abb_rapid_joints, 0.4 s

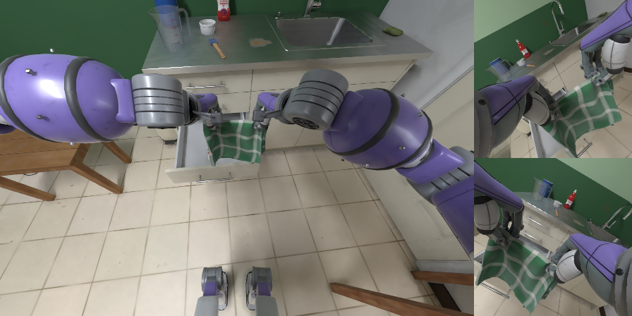R joints 78 41 -58 130 32 -86 66, 485 -61 952, 11 16 -98, 98 12 13, 0, tips 21 45 122, 20 60 126, 4 55 124, -13 53 122. L joints 113 47 -97 130 37 -71 89, 482 60 951, 11 -15 -98, -98 12 -13, 0, tips 16 -44 122, 21 -59 125, 4 -58 125, -13 -54 122. Torso joints 418. Base. Head 0 57. Camera 161 0 1285, 54 0 -84, 0 -100 0
T_ROB_R: MoveAbsJ [78.4,40.8,-57.7,129.8,31.7,-86.1,66.4], vmax, fine, tool0;
T_ROB_R: g_MoveTo 0.0;
T_ROB_R: Set_thumb [21.2,45.3,121.6];
T_ROB_R: Set_index [20.0,60.3,125.7];
T_ROB_R: Set_middle [4.4,55.3,124.3];
T_ROB_R: Set_ring [-13.0,53.0,121.9];
T_ROB_L: MoveAbsJ [112.8,46.6,-96.6,130.3,37.2,-70.9,89.4], vmax, fine, tool0;
T_ROB_L: g_MoveTo 0.0;
T_ROB_L: Set_thumb [15.5,-43.9,122.1];
T_ROB_L: Set_index [20.5,-58.9,125.2];
T_ROB_L: Set_middle [4.1,-58.2,125.2];
T_ROB_L: Set_ring [-13.0,-53.5,121.9];
Set_torso [417.6];
Set_base [0.0,0.0,0.0];
Set_head [0.1,57.4];

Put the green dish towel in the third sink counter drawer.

T_ROB_R: MoveAbsJ [78.7,39.4,-53.9,131.6,30.8,-89.2,64.6], vmax, fine, tool0;
T_ROB_R: Set_thumb [18.4,65.0,111.4];
T_ROB_R: Set_index [19.9,41.8,118.3];
T_ROB_R: Set_middle [4.8,49.6,121.2];
T_ROB_R: Set_ring [-13.0,52.9,121.8];
T_ROB_L: MoveAbsJ [111.1,47.2,-90.4,132.2,36.9,-74.6,86.8], vmax, fine, tool0;
T_ROB_L: Set_thumb [18.4,-64.8,111.8];
T_ROB_L: Set_index [19.9,-41.8,118.1];
T_ROB_L: Set_middle [4.5,-49.8,121.0];
T_ROB_L: Set_ring [-12.9,-52.7,121.6];
Set_torso [375.5];
Set_base [0.2,-0.1,0.0];
Set_head [0.1,57.2];
